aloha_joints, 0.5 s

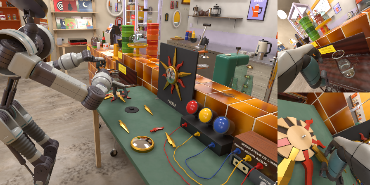R joints 78 -2 -86 88 8 -96 56, 644 253 16, 19 -38 -91, 94 34 6, 12, tips 24 35 133, 26 80 135, 9 56 80. L joints -8 45 37 124 8 -74 58, 475 715 147, 23 28 -93, -52 -78 -36, 18, tips 24 -31 133, 25 -85 135, 9 -54 93. Torso joints 480. Base. Camera 572 -1304 707, 12 92 -38, 99 -12 2
[-0.134, 0.782, 0.647, 2.170, 0.143, -1.292, 1.018, 0.15, 0.024, -0.031, 0.133, 0.025, -0.085, 0.135, 0.009, -0.054, 0.093, 1.360, -0.030, -1.501, 1.542, 0.143, -1.680, 0.976, 0.10, 0.024, 0.035, 0.133, 0.026, 0.080, 0.135, 0.009, 0.056, 0.080, 0.480, 0.000, 0.000, 0.000]

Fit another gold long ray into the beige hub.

[-0.135, 0.781, 0.646, 2.168, 0.142, -1.290, 1.018, 0.15, 0.024, -0.031, 0.133, 0.025, -0.085, 0.135, 0.009, -0.054, 0.092, 1.380, -0.037, -1.543, 1.519, 0.183, -1.661, 1.012, 0.08, 0.024, 0.036, 0.132, 0.026, 0.076, 0.134, 0.009, 0.055, 0.081, 0.481, 0.000, 0.000, 0.000]
